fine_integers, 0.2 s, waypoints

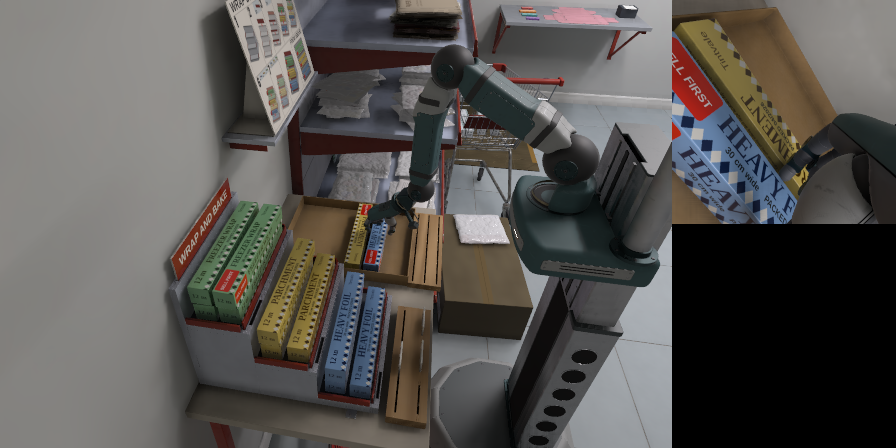R 491 -165 910, 0 -27 -96, 100 -2 0, 34, tips 16 13 124, 15 80 126, 6 44 74. Base. Camera 407 986 1845, 15 -77 -62, -98 -19 -1
49092,-16522,90965,20921,20567,-2914,3413,1558,1291,12440,1483,8043,12582,630,4365,7422,0,0,0

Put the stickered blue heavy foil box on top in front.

48365,-16517,90490,20913,20588,-2891,3417,1609,1332,12440,1488,8033,12583,633,4368,7347,3,1,2
